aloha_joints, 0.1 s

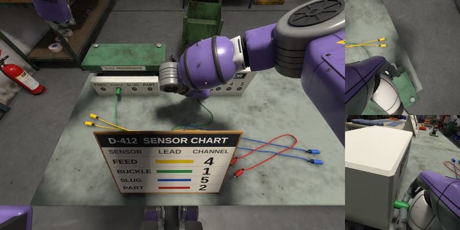R joints 113 11 -121 90 -115 96 9, 529 -108 39, 42 -4 -91, -9 -100 0, 2, tips 17 35 105, 18 58 107, 6 45 63, -10 44 55. L joints 141 48 -106 94 -99 93 51, 591 314 320, 80 31 -51, 57 -13 81, 72, tips 15 12 123, 15 -106 124, 6 -43 74, -10 -40 66. Torso joints 441. Base. Head 0 59. Camera 148 0 489, 52 0 -86, 0 -100 0
[2.458, 0.834, -1.852, 1.635, -1.727, 1.620, 0.890, 0.75, 0.015, 0.012, 0.123, 0.015, -0.106, 0.124, 0.006, -0.043, 0.074, -0.010, -0.040, 0.066, 1.975, 0.197, -2.118, 1.570, -2.006, 1.680, 0.152, 0.02, 0.017, 0.035, 0.105, 0.018, 0.058, 0.107, 0.006, 0.045, 0.063, -0.010, 0.044, 0.055, 0.441, 0.000, 0.000, 0.000, 0.001, 1.031]

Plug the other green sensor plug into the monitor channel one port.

[2.453, 0.829, -1.853, 1.624, -1.728, 1.616, 0.884, 0.75, 0.015, 0.012, 0.123, 0.016, -0.106, 0.124, 0.006, -0.043, 0.074, -0.010, -0.041, 0.066, 1.969, 0.181, -2.113, 1.507, -2.003, 1.667, 0.116, 0.00, 0.021, 0.052, 0.096, 0.022, 0.040, 0.096, 0.006, 0.045, 0.063, -0.010, 0.044, 0.055, 0.441, 0.000, 0.000, 0.000, 0.002, 1.031]
